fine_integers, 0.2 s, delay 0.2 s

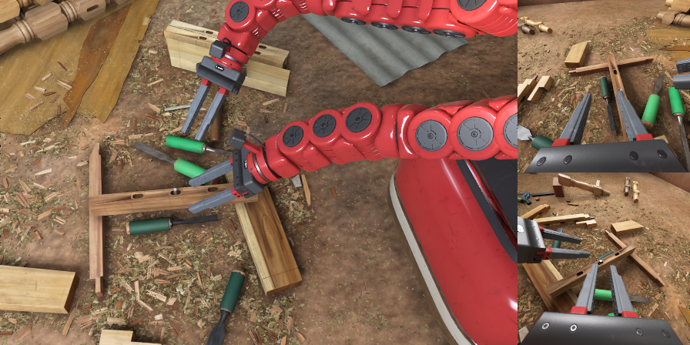R 634 -295 178, 57 57 -60, 73 -68 4, 21. L 650 -183 127, 81 -12 -58, -15 -99 0, 47. Camera 674 348 937, -15 -56 -81, -98 22 3
63385,-29468,17750,-23320,-10422,-11936,2113,64968,-18270,12665,27213,-2009,14075,4700

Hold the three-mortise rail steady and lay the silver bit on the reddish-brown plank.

65863,-27017,16121,-23419,-11253,-10176,2113,58957,-22198,11187,28432,-1333,12464,4700
